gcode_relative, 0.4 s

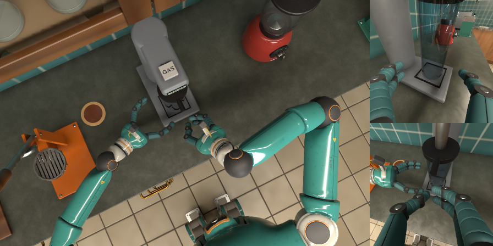R 485 -57 1112, 68 19 -71, 28 -96 1, 3, tips 0 -11 146, 12 9 147, -12 9 147. L 583 27 1004, 38 -87 -30, -92 -40 0, 110, tips 0 64 146, 12 -63 147, -12 -63 147. Camera 376 21 2043, 13 -6 -99, -44 -90 0

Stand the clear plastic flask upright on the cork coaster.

T1 G91 G1 X32.9 Y3.4 Z-13.4 A0.0 B0.0 C-0.5 S0.1
T1 M100 (thumb) 0.0 13.9 -6.2
T1 M100 (index) 0.0 -9.5 -3.7
T1 M100 (middle) 0.0 -9.5 -3.7
T2 G91 G1 X17.6 Y-53.4 Z-10.1 A0.0 B0.0 C0.0 S100.5
T2 M100 (thumb) 0.0 -1.2 0.2
T2 M100 (index) 0.0 5.6 0.0
T2 M100 (middle) 0.0 5.6 0.0
